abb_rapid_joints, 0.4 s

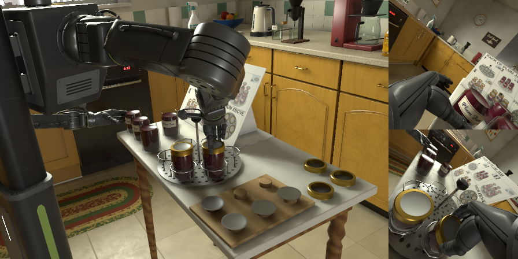R joints 85 96 -123 135 49 -29 18, 329 -285 107, 0 -2 -100, 80 60 -1, 59, tips 13 5 104, 17 76 105, 3 77 105, -11 73 102, -23 73 92. L joints -26 29 3 98 -45 27 151, 413 248 56, 42 -89 -18, -90 -43 0, 81, tips 12 10 103, 18 -89 104, 3 -90 105, -10 -90 102, -23 -87 86. Torso joints 730. Base. Camera -354 -848 532, 68 62 -39, 65 -75 -7
T_ROB_R: MoveAbsJ [84.9,95.6,-122.7,135.4,49.0,-28.8,18.2], vmax, fine, tool0;
T_ROB_R: g_MoveTo 58.9;
T_ROB_R: Set_thumb [12.8,4.9,104.4];
T_ROB_R: Set_index [17.3,75.6,105.3];
T_ROB_R: Set_middle [3.2,77.3,105.1];
T_ROB_R: Set_ring [-11.0,73.2,102.2];
T_ROB_R: Set_little [-23.2,73.1,91.9];
T_ROB_L: MoveAbsJ [-25.9,28.8,2.8,98.3,-44.8,26.7,151.4], vmax, fine, tool0;
T_ROB_L: g_MoveTo 80.6;
T_ROB_L: Set_thumb [12.3,10.1,103.3];
T_ROB_L: Set_index [17.7,-89.0,103.9];
T_ROB_L: Set_middle [3.4,-89.8,105.3];
T_ROB_L: Set_ring [-10.2,-90.3,102.2];
T_ROB_L: Set_little [-23.0,-86.8,86.3];
Set_torso [729.7];
Set_base [0.0,0.0,0.0];

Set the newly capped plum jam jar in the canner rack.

T_ROB_R: MoveAbsJ [84.3,95.6,-122.0,135.4,49.2,-29.0,18.0], vmax, fine, tool0;
T_ROB_R: g_MoveTo 43.9;
T_ROB_R: Set_thumb [12.8,28.9,101.4];
T_ROB_R: Set_index [17.3,62.6,105.3];
T_ROB_R: Set_middle [3.2,69.3,105.1];
T_ROB_R: Set_ring [-10.0,70.2,102.2];
T_ROB_R: Set_little [-23.8,73.8,92.0];
T_ROB_L: MoveAbsJ [-25.2,28.5,1.1,99.2,-45.6,24.7,151.8], vmax, fine, tool0;
T_ROB_L: Set_thumb [12.1,10.3,103.7];
T_ROB_L: Set_middle [3.4,-89.9,105.3];
T_ROB_L: Set_little [-23.4,-88.3,85.3];
Set_base [0.0,0.1,0.0];
